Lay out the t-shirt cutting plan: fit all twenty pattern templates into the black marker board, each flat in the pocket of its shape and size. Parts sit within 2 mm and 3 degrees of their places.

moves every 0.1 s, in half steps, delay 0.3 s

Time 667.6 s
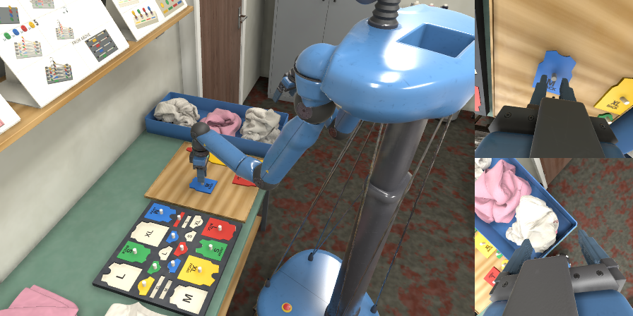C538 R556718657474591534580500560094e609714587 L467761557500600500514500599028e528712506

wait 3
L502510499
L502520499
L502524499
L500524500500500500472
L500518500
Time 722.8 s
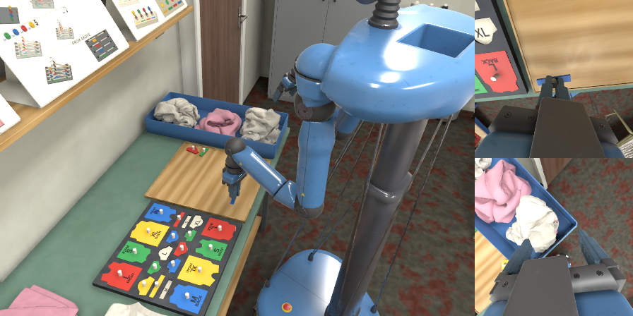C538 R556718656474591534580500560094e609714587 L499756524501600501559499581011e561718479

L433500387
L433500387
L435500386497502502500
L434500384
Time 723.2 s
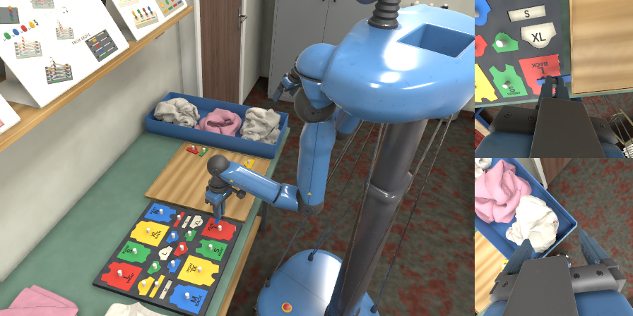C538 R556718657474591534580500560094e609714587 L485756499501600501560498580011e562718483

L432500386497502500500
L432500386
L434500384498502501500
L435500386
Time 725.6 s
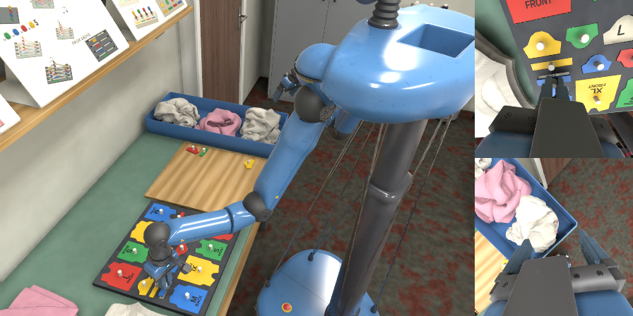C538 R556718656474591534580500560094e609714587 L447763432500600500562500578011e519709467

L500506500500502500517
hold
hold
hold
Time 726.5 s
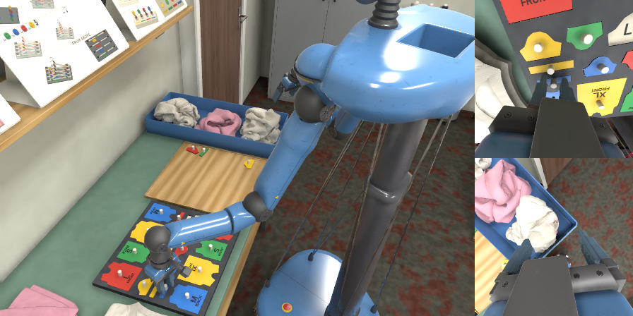C538 R556718656474591534580500560094e609714587 L447766432500600500563500578028e519709468

L501474502
L506476511
L511480524
L521484547
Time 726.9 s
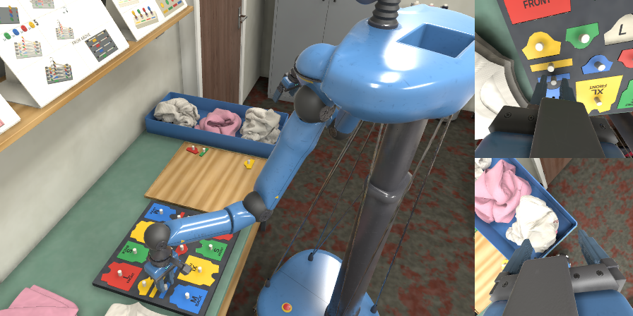C538 R556718656474591534580500560094e609714587 L447763432500600500563500578028e519709468

L529490571500502500500
L540494595500504500500
L550496611
L552500617500502500500
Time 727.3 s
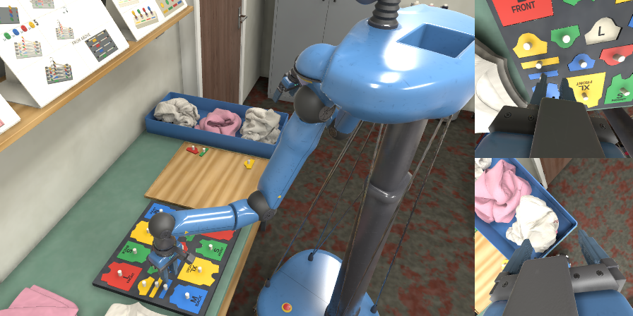C538 R556718656474591534580500560094e609714587 L451759440500600500563500578028e522711471

L550502618502504499500
L550500618502504499500
L552500617502504499500
L552502617502504499500
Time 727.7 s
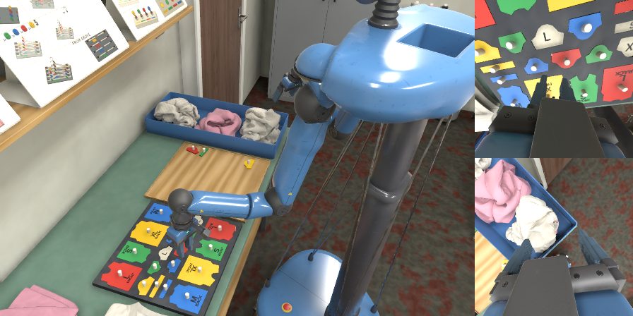C538 R556718657474591534580500560094e609714587 L461758465500600499565501576028e536716481

L550500618
L551500619501504502500
L551500619
L550502618502504499500
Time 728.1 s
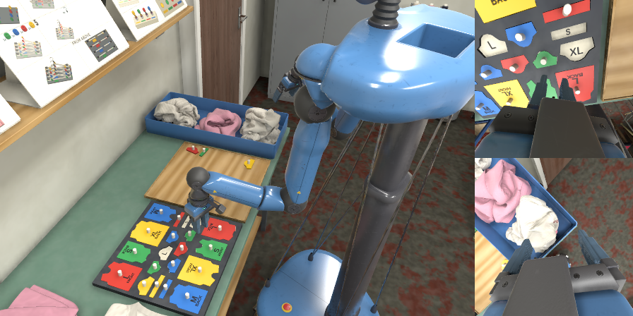C538 R556718656474591534580500560094e609714587 L473758491500600499567500574028e549718485

L549502619
L550500621502504499500
L550500621
L550500621502504499500
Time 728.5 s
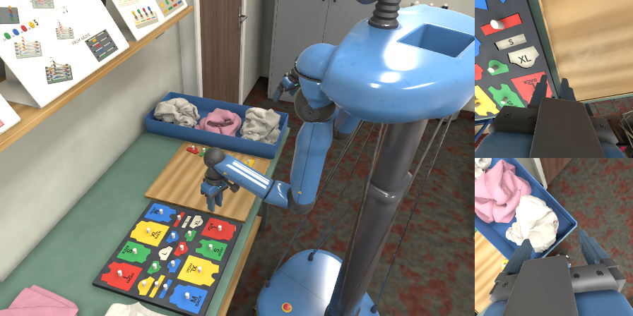C538 R556718657474591534580500560094e609714587 L484758517500600499569501572028e555718485

L550500621
L550500621503504500500
L550500621
L550500621502504499500
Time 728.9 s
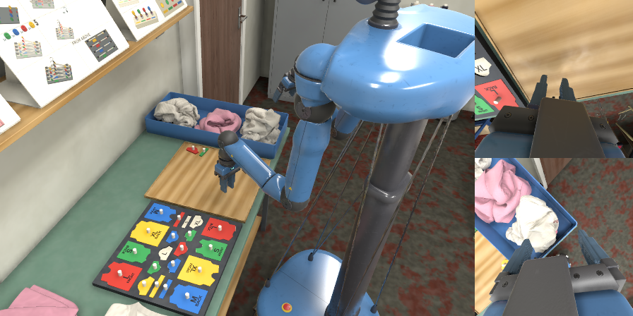C538 R556718656474591534580500560094e609714587 L495758543500600499571501570028e551718488

L550502621
L548502615502504499500
L543504605
L535506584
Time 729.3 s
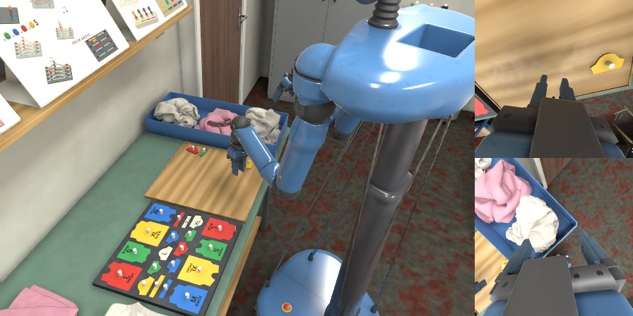C538 R556718656474591534580500560094e609714587 L506758569500600499573501568028e545716499

L525506562502502499500
L515504539
L509504521
hold
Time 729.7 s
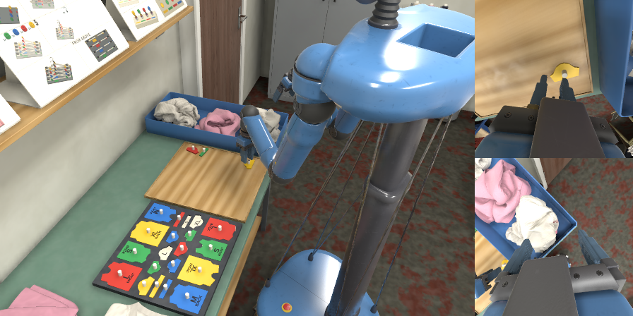C538 R556718657474591534580500560094e609714587 L515760590500600499574501567028e542712515

L500500503
hold
hold
hold
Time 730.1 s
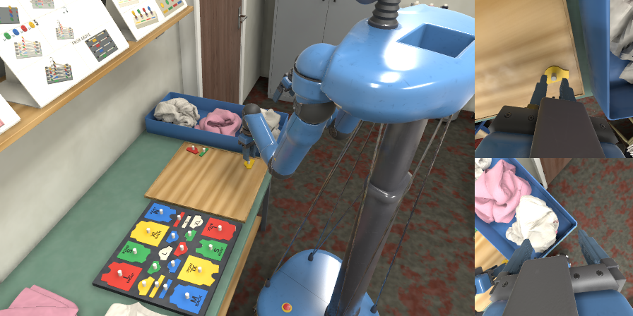C538 R556718657474591534580500560094e609714587 L517761594500600499575500567028e542711519

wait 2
L502510499
L502520499
L502524499
L500524500500500500472
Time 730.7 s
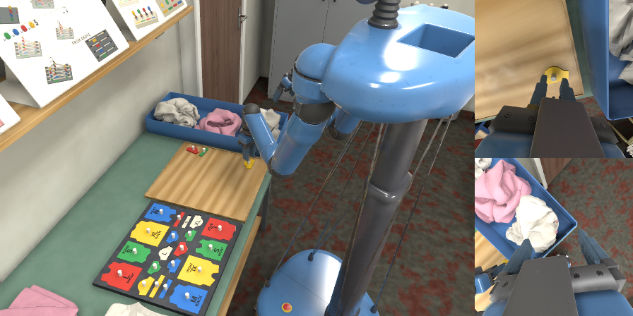C538 R556718657474591534580500560094e609714587 L517761594500600500575500567028e542711519

L500518500
L500510500
hold
hold
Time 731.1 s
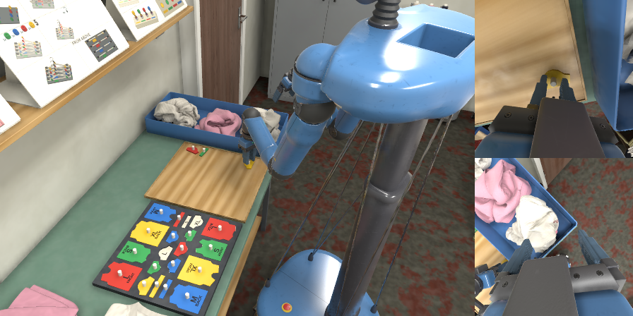C538 R556718657474591534580500560094e609714587 L517766594500600499575500567028e542711519

hold
hold
hold
L500490500
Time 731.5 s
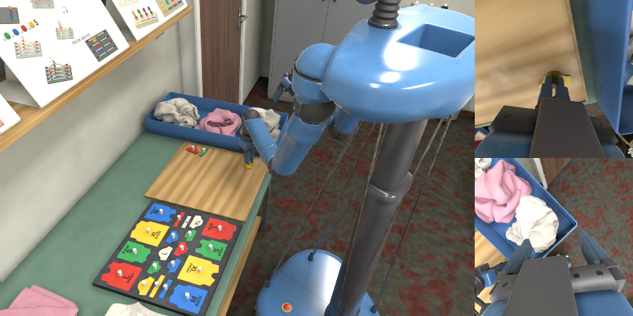C538 R556718657474591534580500560094e609714587 L517767594500600499575500567011e542711519

L500478500
L500468500
L500462497
L497466492500494500500
L491476485500484500500
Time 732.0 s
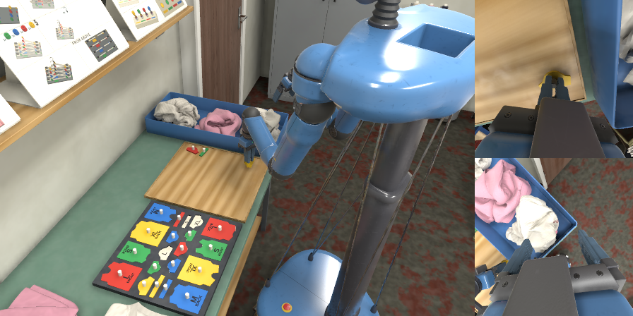C538 R556718657474591534580500560094e609714587 L517764594500600500575500567011e542711519

L483486468500468500500
L473492452500452500500
L464496437500438500500
L458498426500426500500
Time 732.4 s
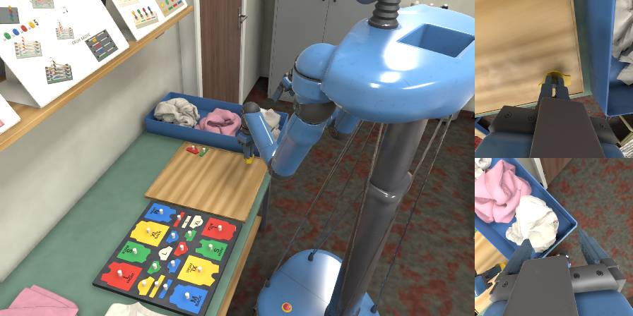C538 R556718657474591534580500560094e609714587 L515757591500600500568500573011e542711518

L457498422500422500500
L457498422498422501500
L457500422498422501500
L456500423498422501500
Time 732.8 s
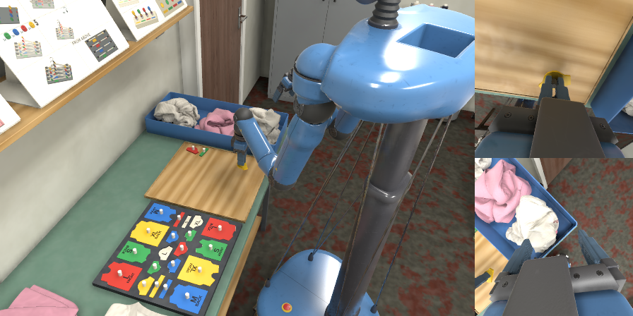C538 R556718657474591534580500560094e609714587 L507756577500600501524499597011e542714508

L456500423498422501500
L456500423500422500500
L457500422500422500500
L457500422498422501500
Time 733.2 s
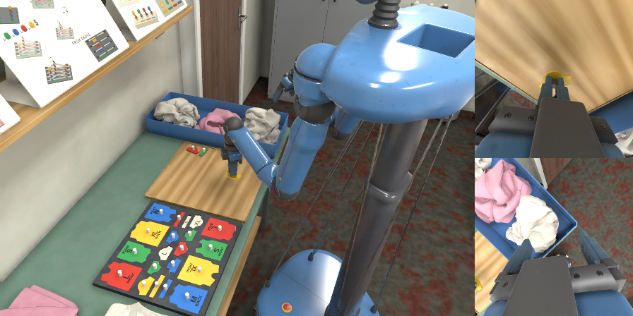C538 R556718657474591534580500560094e609714587 L498756559500600500464500593011e544717498

L457500422498422501500
L456500423498422501500
L456500423499422498500
L456500423500422500500
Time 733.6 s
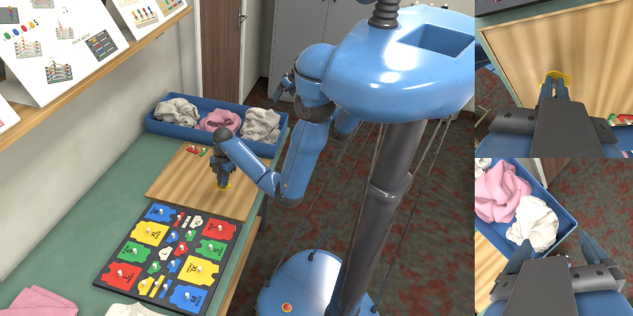C538 R556718656474591534580500560094e609714587 L488756542500600500417500556011e546717492

L456500423498422501500
L457500425498422501500
L459502428498426501500
L462504434498434501500
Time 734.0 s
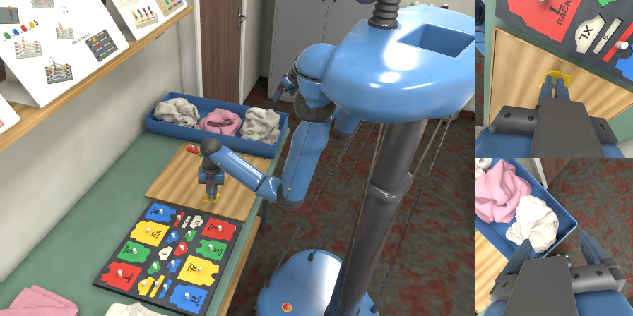C538 R556718657474591534580500560094e609714587 L478757524501600501400501499011e547718489

L469506446498446501500
L478506461498460501500
L487506477500476500500
L493504488500488500500
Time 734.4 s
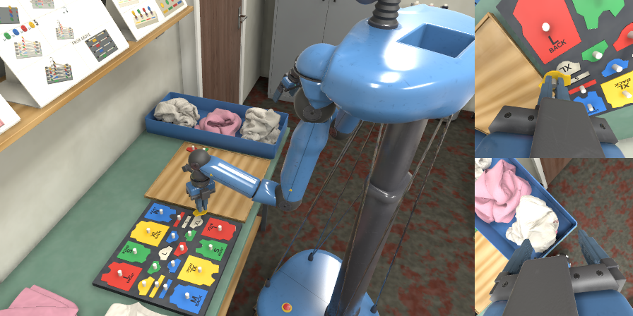C538 R556718656474591534580500560094e609714587 L470757509500600501415500447011e545718488

L496502495
hold
L500500500500500500500
hold
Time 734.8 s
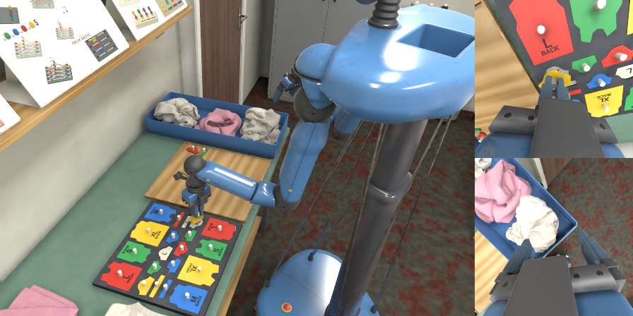C538 R556718657474591534580500560094e609714587 L467759504500600500425500433011e543717487

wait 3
L498510501
L497520502
L498524501
L500522500
L500518500
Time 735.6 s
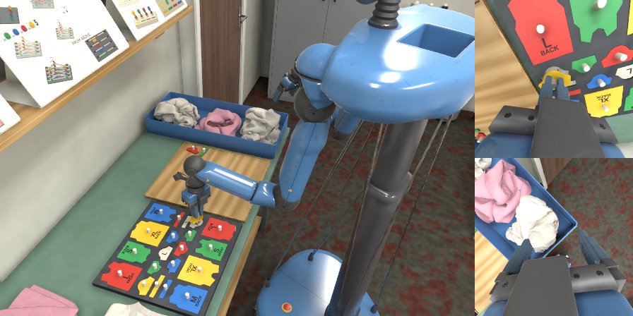C538 R556718657474591534580500560094e609714587 L467760504500600500425500433011e543717487

L500512500
L500508500
L500508500500500500517
hold
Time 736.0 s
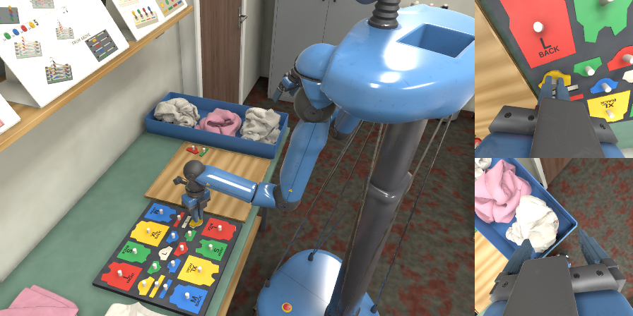C538 R556718657474591534580500560094e609714587 L466765504500600500425500433011e544717487

hold
hold
hold
hold
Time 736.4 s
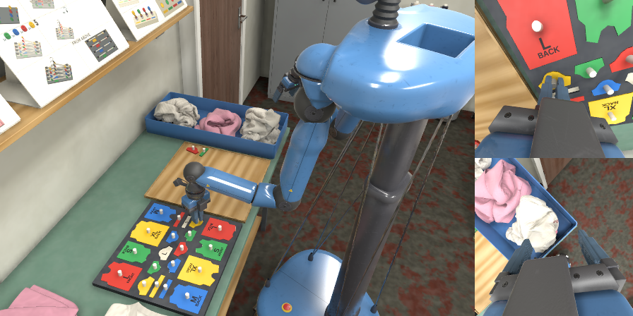C538 R556718657474591534580500560094e609714587 L466766504500600500425500433011e544717487

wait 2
L502492499
L502486499
L500480500
L498474501500502500500
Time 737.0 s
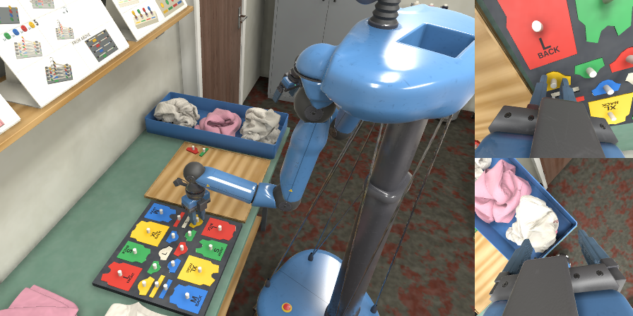C538 R556718657474591534580500560094e609714587 L466766504500600500425500433028e544717487

L500474510500508500500
L501480524499516498500
L499484548498532497500
L499490571496548498500
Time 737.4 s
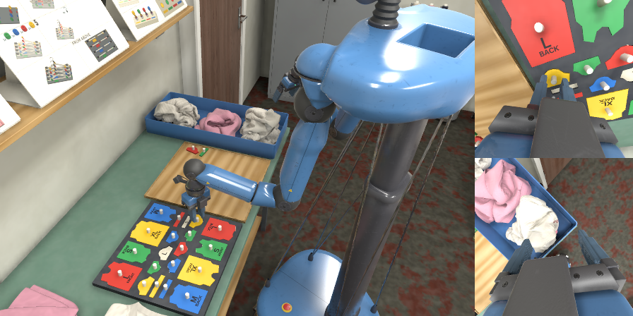C538 R556718657474591534580500560094e609714587 L466762504500600500425500434028e543717487

L501494593494562499500
L500496608493574498500
L501498616493580498500
L501500616494580499500
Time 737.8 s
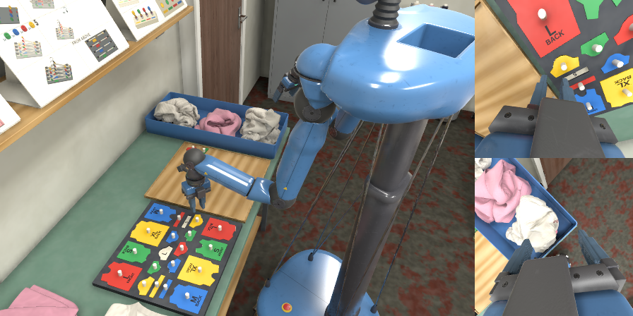C538 R556718656474591534580500560094e609714587 L466758515501600498411500454028e539717490

L499500617496580501500
L499498617496580501500
L497498618494580502500
L497498618495580504500
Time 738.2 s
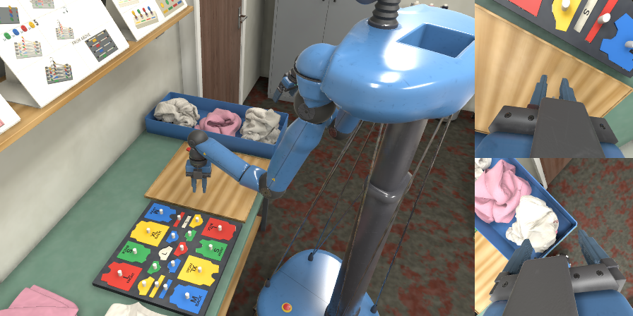C538 R556718657474591534580500560094e609714587 L466758540499600492401500512028e532714500

L497500618496580505500
L497500618498580507500
L499498620499580506500
L497500618499578506500
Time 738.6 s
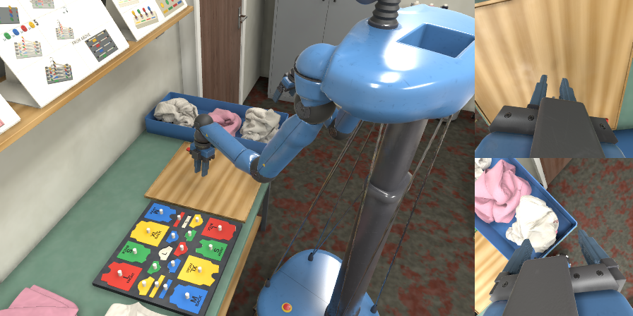C538 R556718657474591534580500560094e609714587 L466758566492599490426501567028e525708515

L497502614500574507500
L498502605502570506500
L497502585502556503500
L496504561502540503500
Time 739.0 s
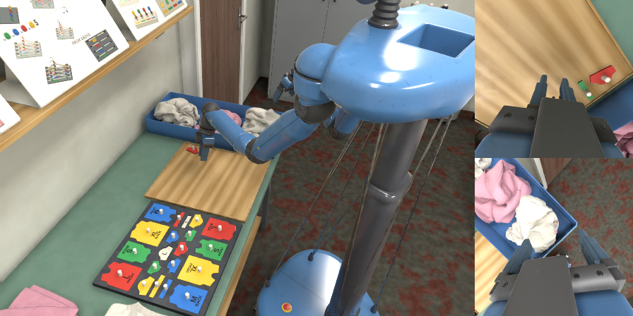C538 R556718657474591534580500560094e609714587 L465758593483598495479501598028e522699530

L497504535502524503500
L499504518501514502500
L499502508
hold
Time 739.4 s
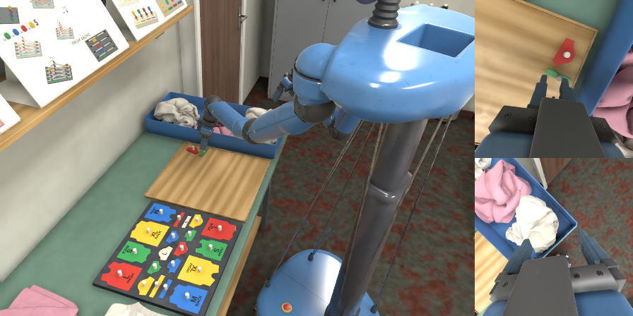C538 R556718657474591534580500560094e609714587 L465759612479598504522501597028e518688542

hold
hold
hold
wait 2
L500510497
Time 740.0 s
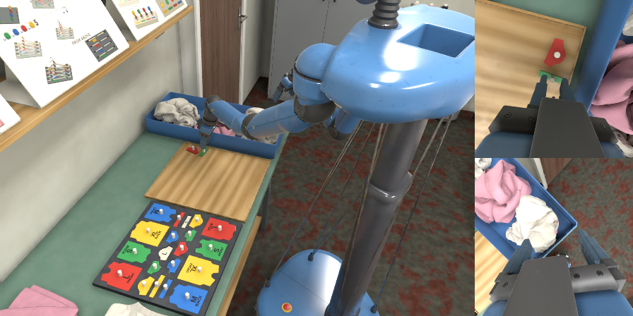C538 R556718657474591534580500560094e609714587 L465760615479598506528500596028e518686544

L499520496
L498524497
L497522500501500502472
L500516500
L502512499
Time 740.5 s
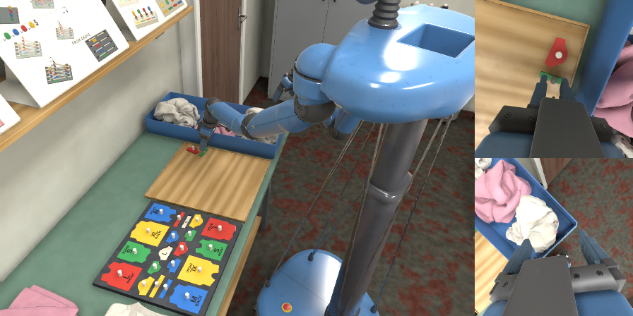C538 R556718657474591534580500560094e609714587 L465763614479598506528501596028e518686544

hold
hold
hold
hold
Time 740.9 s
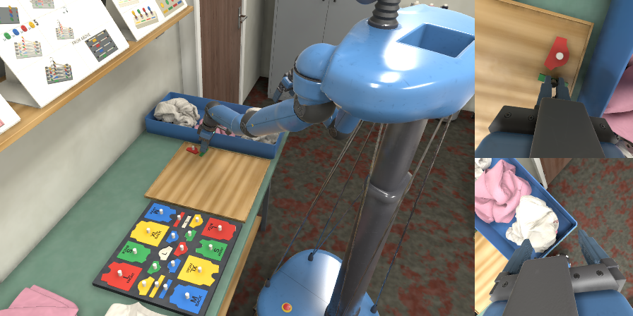C538 R556718657474591534580500560094e609714587 L464766614478597506528500596012e517684545

L500490500
L500478500
L500468500
L500462497
L500466487
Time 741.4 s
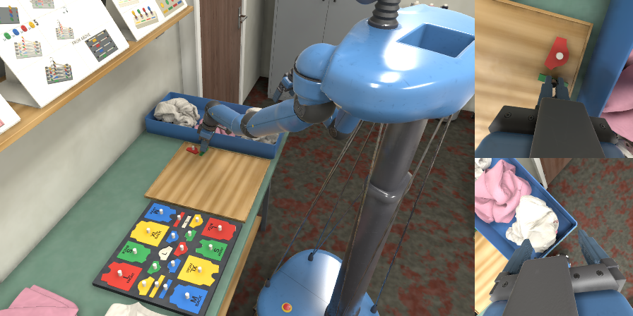C538 R556718657474591534580500560094e609714587 L464765614478597506528500596011e517685545

L499476476
L496484452500498500500
L494490429
L491496403499496498500
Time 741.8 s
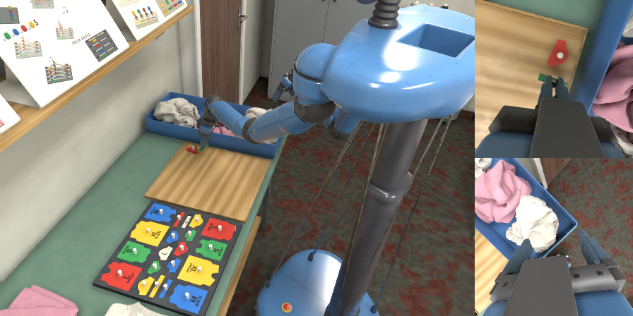C538 R556718657474591534580500560094e609714587 L464758612478597506528500596011e519689542

L490498389499494498500
L490500382
L489500380500496500500
L489500380500494500500
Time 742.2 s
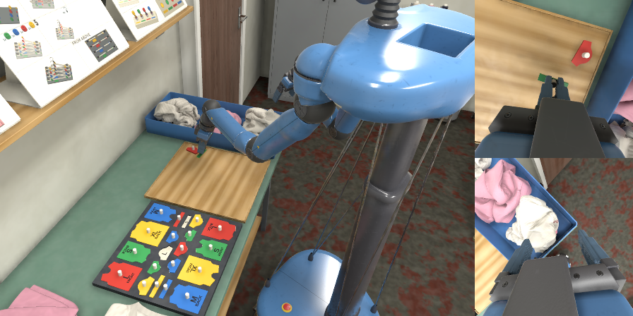C538 R556718657474591533580500560094e609714587 L463756595478597506526500597011e522700529

L490502382
L491502380498496501500
L490500379498494501500
L489500380497494500500
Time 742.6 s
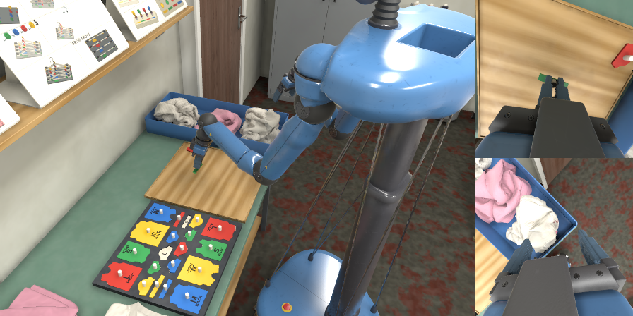C538 R556718657474591534580500560094e609714587 L461755568478597506523499597011e528710511

L490502382499494498500
L490502382
L488502383498496501500
L489504390498494501500
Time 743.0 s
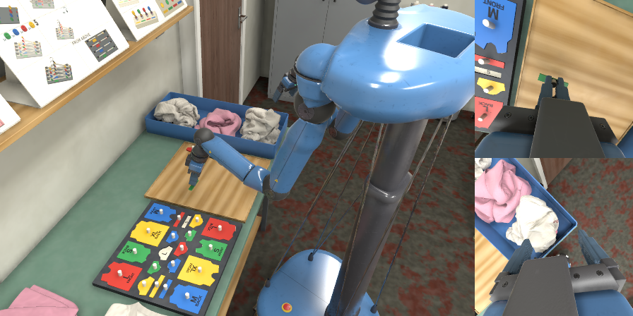C538 R556718656474591534580500560094e609714587 L459755542478598505519500598011e536715497

L490506399
L492506418498496501500
L495506441
L496508462
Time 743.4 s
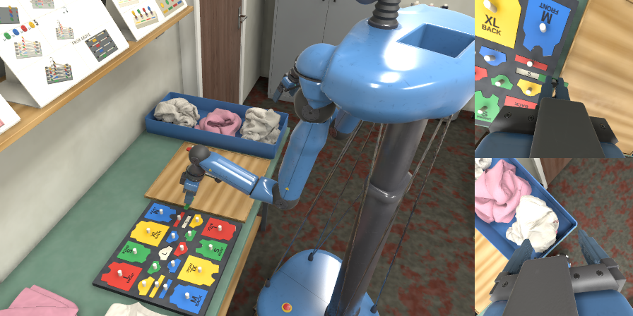C538 R556718656474591534580500560094e609714587 L457756517478597504516499599011e543717489

L497506480
hold
hold
hold
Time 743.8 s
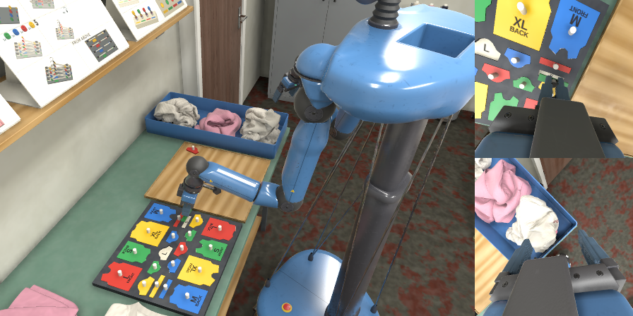C538 R556718656474591534580500560094e609714587 L456758505478597504515500599011e545718487

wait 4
L500510500
L500520500
L500524500
L500522500
